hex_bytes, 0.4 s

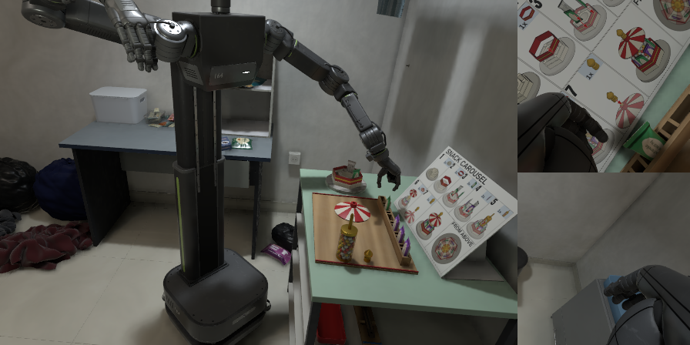R -231 120 702, 0 100 0, 67 0 -74, 81, tips 13 -10 103, 18 89 104, 3 90 105, -11 90 102, -24 88 86. L 513 605 1110, -3 100 0, -94 -2 33, 25, tips 12 -13 104, 13 -65 105, 5 -37 62, -8 -34 55, -18 -33 50. Base. Camera 720, 2 45 89, 100 -5 0

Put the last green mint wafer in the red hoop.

7F68008038008008000008008008008008008008008008008008008008008008008CD796837810802665AFC800800800800800800800800800800800800800800800800800800
